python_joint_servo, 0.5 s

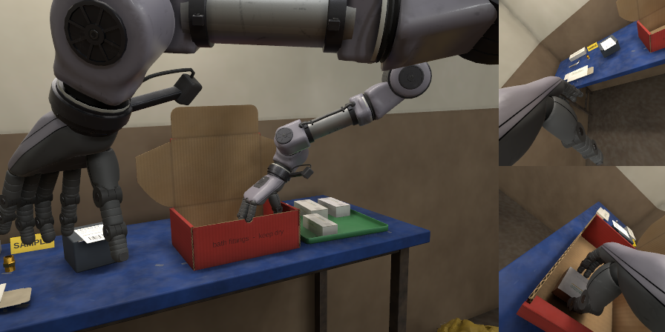R joints -5 1 74 33 -41 -54, 379 -212 44, 0 0 -100, 82 57 0, 49, tips 16 13 125, 23 76 126, 5 76 125, -13 75 122, -33 70 109. L joints 7 25 88 45 -63 -35, 500 380 233, 0 0 -100, -87 50 0, 96, tips 15 12 123, 26 -105 124, 5 -106 125, -16 -106 122, -40 -102 103. Torso joints 734. Base. Camera 277 741 367, 14 -98 -16, -99 -13 -3
right.servo_j([-0.092, 0.016, 1.285, 0.568, -0.722, -0.946])
right.gripper.move(0.049)
right.move_thumb(0.016, 0.013, 0.125)
right.move_index(0.023, 0.076, 0.126)
right.move_middle(0.005, 0.076, 0.125)
right.move_ring(-0.013, 0.075, 0.122)
right.move_little(-0.033, 0.070, 0.109)
left.servo_j([0.116, 0.437, 1.536, 0.785, -1.107, -0.603])
left.gripper.move(0.096)
left.move_thumb(0.015, 0.012, 0.123)
left.move_index(0.026, -0.105, 0.124)
left.move_middle(0.005, -0.106, 0.125)
left.move_ring(-0.016, -0.106, 0.122)
left.move_little(-0.040, -0.102, 0.103)
torso.move(0.734)
base.move(0.000, 0.000, 0.000)

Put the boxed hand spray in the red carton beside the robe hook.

right.servo_j([-0.276, 0.058, 1.742, 0.472, -0.947, -0.738])
right.gripper.move(0.057)
right.move_thumb(0.016, 0.011, 0.125)
right.move_index(0.024, 0.083, 0.126)
right.move_middle(0.005, 0.082, 0.125)
right.move_ring(-0.014, 0.082, 0.122)
right.move_little(-0.035, 0.082, 0.109)
left.servo_j([0.115, 0.437, 1.537, 0.785, -1.107, -0.603])
